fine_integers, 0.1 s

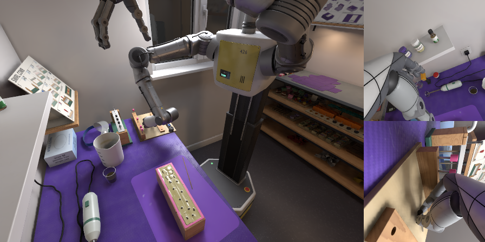R 461 -352 23, -29 -71 -64, 92 -38 0, 0, tips 16 38 134, 17 62 136, 6 47 80, -11 43 71. L 675 -5 606, 0 0 -100, -100 0 0, 104, tips 9 10 133, 25 -112 135, 6 -113 135, -11 -113 131. Base. Camera 893 461 687, -54 -61 -58, -74 67 -1
46056,-35164,2250,20683,13783,-9592,35,1646,3802,13438,1696,6237,13620,632,4678,7967,-1066,4350,7088,67501,-506,60597,22213,-22210,-42,10370,877,994,13308,2488,-11245,13485,650,-11257,13531,-1133,-11320,13130,0,0,0

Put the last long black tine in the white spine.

46010,-35196,2125,20709,13837,-9583,0,1741,4795,13081,1888,5153,13164,731,4666,7605,-1067,4349,6806,67504,-550,60606,22214,-22218,-37,10370,877,994,13308,2488,-11245,13485,650,-11257,13531,-1133,-11320,13130,-2,-12,-1
